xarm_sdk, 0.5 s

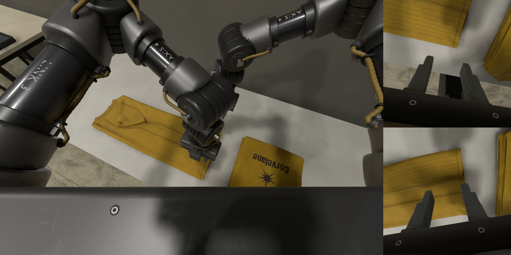R 469 -104 212, 0 0 -100, -41 -91 0, 43. L 291 -26 212, 0 0 -100, -41 -91 0, 43. Base. Head 0 60. Camera 117 0 712, 50 0 -87, 0 -100 0
right.set_servo_cartesian([469.0, -104.2, 212.3, -179.9, 0.0, -24.2])
right.set_gripper_position(331)
left.set_servo_cartesian([290.5, -25.7, 211.6, -180.0, 0.0, -24.5])
left.set_gripper_position(333)
base.move(0.0, 0.0, 0.0)
head.move(0.0, 60.1)

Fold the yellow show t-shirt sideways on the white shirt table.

right.set_servo_cartesian([469.5, -104.3, 188.8, -179.9, 0.0, -24.2])
left.set_servo_cartesian([290.9, -26.5, 188.7, -180.0, 0.1, -24.5])
